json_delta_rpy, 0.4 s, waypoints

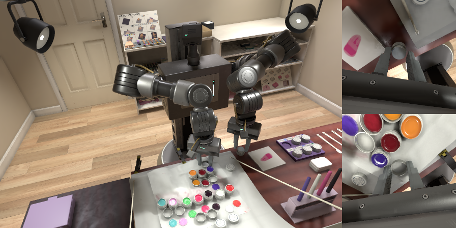R 528 -136 16, -2 7 -100, -58 -81 -4, 31. L 510 25 30, 0 1 -100, -73 -69 -1, 31. Base. Camera 1029 -355 623, -81 17 -57, 26 96 -8

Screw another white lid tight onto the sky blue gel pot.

{"right": {"position": {"x": 0.1, "y": 0.0, "z": 8.8}, "grip": 0.24}, "left": {"position": {"x": -0.7, "y": -0.5, "z": 19.8}}}
